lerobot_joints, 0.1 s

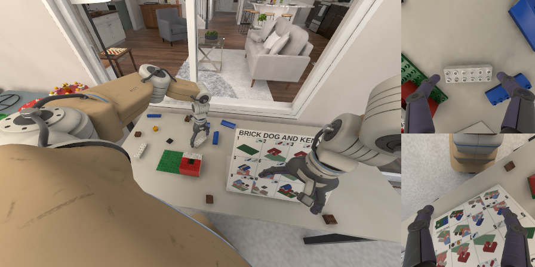R joints 115 -3 -106 95 -71 22 99, 345 -40 243, 0 0 -100, 0 100 0, 126, tips 0 -74 146, 0 74 147. L joints 81 36 -112 61 -62 6 -63, 448 388 33, -1 0 -100, 100 -2 -1, 109, tips 0 63 146, 0 -62 147. Torso joints 494. Base. Head 42 48. Camera 81 55 641, 49 44 -75, 67 -74 0
{"right_j1.pos": 115.0, "right_j2.pos": -3.0, "right_j3.pos": -106.0, "right_j4.pos": 95.5, "right_j5.pos": -70.5, "right_j6.pos": 21.9, "right_j7.pos": 99.0, "right_grip.pos": 100, "right_thumb_x.pos": 0.0, "right_thumb_y.pos": -74.4, "right_thumb_z.pos": 146.1, "right_index_x.pos": 0.0, "right_index_y.pos": 73.6, "right_index_z.pos": 146.7, "left_j1.pos": 81.0, "left_j2.pos": 35.9, "left_j3.pos": -111.6, "left_j4.pos": 60.9, "left_j5.pos": -61.8, "left_j6.pos": 5.5, "left_j7.pos": -63.3, "left_grip.pos": 86, "left_thumb_x.pos": 0.0, "left_thumb_y.pos": 63.1, "left_thumb_z.pos": 145.8, "left_index_x.pos": 0.0, "left_index_y.pos": -62.4, "left_index_z.pos": 146.8, "t1.pos": 493.8, "forward.pos": 0.0, "left.pos": 0.0, "turn_left.pos": 0.0, "pan.pos": 41.9, "tilt.pos": 48.1}

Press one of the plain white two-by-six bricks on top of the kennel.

{"right_j1.pos": 115.0, "right_j2.pos": -3.0, "right_j3.pos": -105.9, "right_j4.pos": 95.5, "right_j5.pos": -70.5, "right_j6.pos": 21.9, "right_j7.pos": 99.0, "right_grip.pos": 100, "right_thumb_x.pos": 0.0, "right_thumb_y.pos": -74.4, "right_thumb_z.pos": 146.1, "right_index_x.pos": 0.0, "right_index_y.pos": 73.6, "right_index_z.pos": 146.8, "left_j1.pos": 79.4, "left_j2.pos": 35.1, "left_j3.pos": -111.8, "left_j4.pos": 59.4, "left_j5.pos": -60.2, "left_j6.pos": 5.1, "left_j7.pos": -63.4, "left_grip.pos": 79, "left_thumb_x.pos": 0.0, "left_thumb_y.pos": 58.1, "left_thumb_z.pos": 145.8, "left_index_x.pos": 0.0, "left_index_y.pos": -57.4, "left_index_z.pos": 146.8, "t1.pos": 493.8, "forward.pos": -0.1, "left.pos": 0.0, "turn_left.pos": 0.0, "pan.pos": 41.8, "tilt.pos": 48.1}
